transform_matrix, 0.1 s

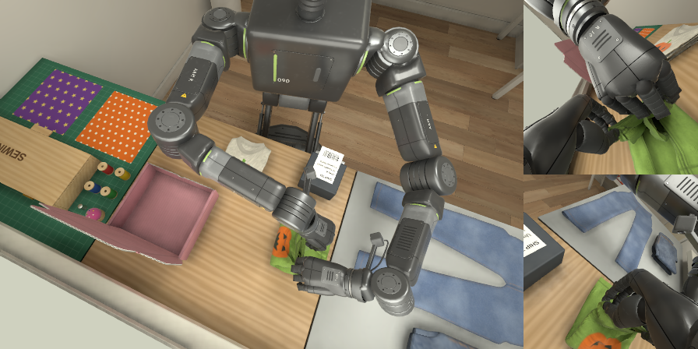R 490 105 101, -2 -18 -98, 13 97 -18, 0, tips 18 48 121, 24 57 127, 3 53 125, -13 48 122, -27 49 110. L 594 99 100, 4 -28 -96, 8 96 -28, 0, tips 19 -45 122, 21 -60 127, 4 -52 124, -13 -50 122, -27 -51 110. Base. Camera 613 -1 779, -36 -8 -93, -19 98 -1
right matrix: -0.992 0.126 -0.017 0.490 0.127 0.975 -0.184 0.105 -0.006 -0.185 -0.983 0.101; gripper: 0.000; thumb: 0.018 0.048 0.121; index: 0.024 0.057 0.127; middle: 0.003 0.053 0.125; ring: -0.013 0.048 0.122; little: -0.027 0.049 0.110
left matrix: -0.996 0.082 0.043 0.594 0.066 0.957 -0.282 0.099 -0.065 -0.278 -0.958 0.100; gripper: 0.000; thumb: 0.019 -0.045 0.122; index: 0.021 -0.060 0.127; middle: 0.004 -0.052 0.124; ring: -0.013 -0.050 0.122; little: -0.027 -0.051 0.110
base: 0.000 0.000 0.000

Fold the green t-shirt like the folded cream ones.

right matrix: -0.992 0.126 -0.018 0.494 0.127 0.967 -0.219 0.135 -0.010 -0.220 -0.976 0.077; thumb: 0.020 0.073 0.106; index: 0.019 0.034 0.116; middle: 0.005 0.044 0.120
left matrix: -0.996 0.079 0.034 0.599 0.064 0.946 -0.317 0.130 -0.057 -0.314 -0.948 0.076; thumb: 0.017 -0.055 0.118; index: 0.020 -0.046 0.122; middle: 0.004 -0.051 0.124
